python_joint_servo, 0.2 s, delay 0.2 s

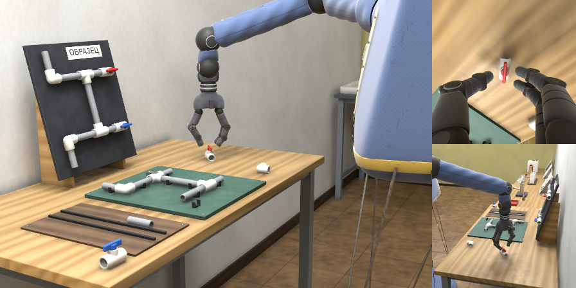R joints 111 64 -128 98 -70 6 -86, 705 -574 68, 0 0 -100, -88 -48 0, 43, tips 0 -34 177, 15 32 178, -15 32 178. Torso joints 760. Base. Camera 129 1412 514, 26 -94 -22, -96 -26 -1
arm.servo_j([1.938, 1.120, -2.242, 1.716, -1.216, 0.105, -1.509])
arm.gripper.move(0.043)
arm.move_thumb(0.000, -0.034, 0.177)
arm.move_index(0.015, 0.032, 0.178)
arm.move_middle(-0.015, 0.032, 0.178)
torso.move(0.760)
base.move(0.000, 0.000, 0.000)

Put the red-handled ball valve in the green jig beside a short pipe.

arm.servo_j([1.914, 1.119, -2.240, 1.706, -1.198, 0.097, -1.506])
arm.move_thumb(0.000, -0.033, 0.177)
base.move(0.000, 0.000, 0.001)
